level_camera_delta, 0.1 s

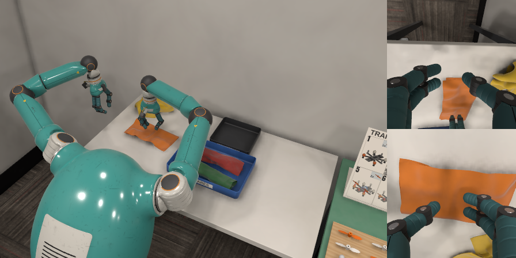R -143 1091 1334, 1 100 3, -94 0 34, 33, tips 0 -25 146, 12 25 147, -12 25 147. L -361 1046 1404, 20 98 1, 43 -10 90, 30, tips 0 24 146, 12 -23 147, -12 -23 147. Base. Camera 1163, 3 64 77, 100 -5 0

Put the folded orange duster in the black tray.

R497502506498511503499t500500500i500499500m500499500 L495497506498500501501t500500500i500500500m500500500 B500500500
